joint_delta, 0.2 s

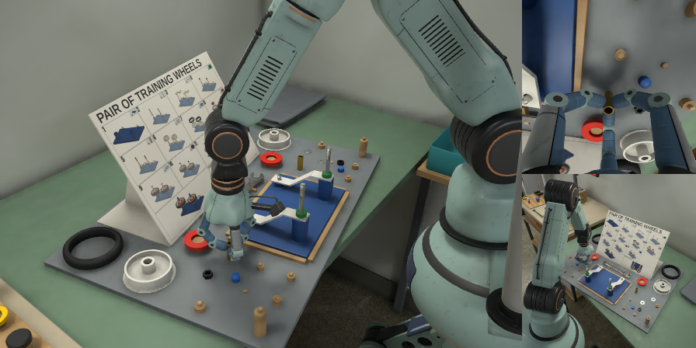R joints -24 26 116 -8 29 -42, 375 183 34, 0 0 -100, 31 95 0, 9, tips 0 -13 132, 11 6 132, -11 6 132. Torso joints 240. Base. Camera 35 789 644, 35 -77 -53, -91 -42 0

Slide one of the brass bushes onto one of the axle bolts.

R499489500502511498491t500504497i493496496m506497496 B500500500
